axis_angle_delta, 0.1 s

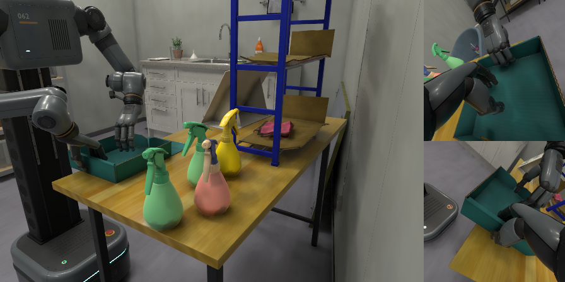R 446 -130 20, -3 -9 -100, 0 100 -9, 4, tips 18 48 119, 26 68 124, 6 70 123, -15 70 120. L 468 22 61, -1 1 -100, -50 86 1, 46, tips 17 -16 123, 26 -78 124, 6 -80 124, -16 -82 121. Base. Camera 1250 -613 413, -53 78 -34, 83 56 -1

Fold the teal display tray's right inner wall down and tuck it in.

right position: 0.0 0.0 0.0; rotation: -0.72 -0.41 -0.56 0.1; gripper: 0.0; thumb: 0.3 1.8 -1.0; index: -0.1 -1.7 -0.5; middle: 0.0 -0.7 -0.2; ring: 0.0 -0.3 -0.1
left position: -0.1 -0.3 -1.7; rotation: -0.66 -0.72 0.21 0.1; gripper: 5.2; thumb: 0.0 0.4 0.0; index: 0.0 -0.4 0.1; middle: 0.0 -0.1 0.1; ring: 0.0 0.0 0.0
